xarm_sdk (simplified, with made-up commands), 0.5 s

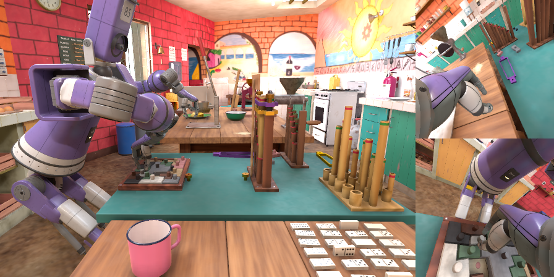R 272 -101 813, -2 1 -100, -89 45 3, 8, tips 15 30 124, 15 63 126, 7 43 67, -10 41 59. L 421 300 950, 0 0 -100, -99 -16 0, 14, tips 15 -26 125, 15 -67 125, 6 -44 74, -10 -40 66. Base. Camera 550 -998 1128, -3 97 -22, 100 3 -1
right.set_servo_cartesian([272.0, -100.6, 812.7, 178.5, 0.0, -116.6])
right.set_gripper_position(73)
right.move_thumb(14.7, 30.1, 124.3)
right.move_index(15.3, 63.3, 125.7)
right.move_middle(7.1, 43.4, 66.7)
right.move_ring(-9.9, 41.0, 58.8)
left.set_servo_cartesian([421.2, 300.0, 950.5, 180.0, 0.1, -81.0])
left.set_gripper_position(126)
left.move_thumb(15.4, -26.3, 124.5)
left.move_index(15.3, -67.1, 125.5)
left.move_middle(6.2, -43.9, 74.0)
left.move_ring(-10.2, -40.3, 65.7)
base.move(0.0, 0.0, 0.0)

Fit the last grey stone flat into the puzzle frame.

right.set_servo_cartesian([303.3, -142.6, 852.9, 178.8, -0.1, -146.8])
right.set_gripper_position(123)
right.move_thumb(14.7, 26.1, 124.3)
right.move_index(15.3, 67.3, 125.7)
right.move_middle(6.2, 43.4, 72.6)
right.move_ring(-9.9, 40.7, 65.3)
left.set_servo_cartesian([421.0, 300.0, 950.6, 180.0, 0.1, -81.0])
left.move_thumb(15.5, -26.2, 124.5)
left.move_index(15.2, -67.3, 125.5)
left.move_middle(6.6, -43.8, 73.4)
left.move_ring(-10.3, -40.8, 65.5)
